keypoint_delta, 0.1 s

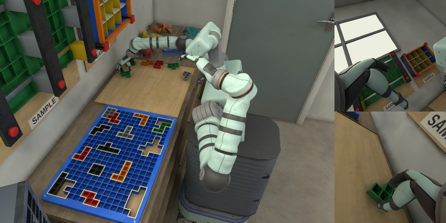R -261 924 1467, 0 100 0, -93 0 -37, 46, tips 13 9 105, 18 67 105, 3 67 105. L 90 480 788, -50 58 64, 59 77 -24, 81, tips 13 10 103, 18 -89 104, 3 -90 105. Base. Camera 954, 1 65 76, 100 -2 0

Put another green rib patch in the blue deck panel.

R500495500485499494513499505t501517498i500488499m500493499 L500500500 B500500500
